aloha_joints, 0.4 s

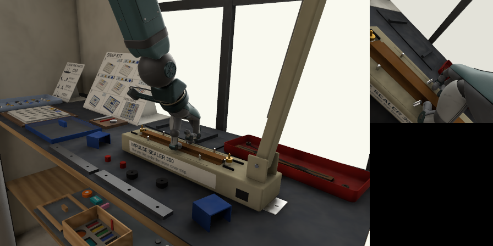R joints 88 43 112 -11 -1, 90 -558 57, -1 0 -100, 4 -100 0, 18, tips 17 24 107, 17 70 107, 6 43 74. Torso joints 700. Base. Camera -323 -80 310, 63 -72 -28, -75 -66 3
[1.543, 0.743, 1.949, -0.199, -0.020, 0.19, 0.017, 0.024, 0.107, 0.017, 0.070, 0.107, 0.006, 0.043, 0.074, 0.700, 0.000, 0.000, 0.000]

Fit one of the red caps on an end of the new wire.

[1.543, 0.678, 1.965, -0.150, -0.020, 0.18, 0.017, 0.023, 0.107, 0.017, 0.071, 0.108, 0.006, 0.044, 0.073, 0.700, 0.000, 0.000, 0.000]
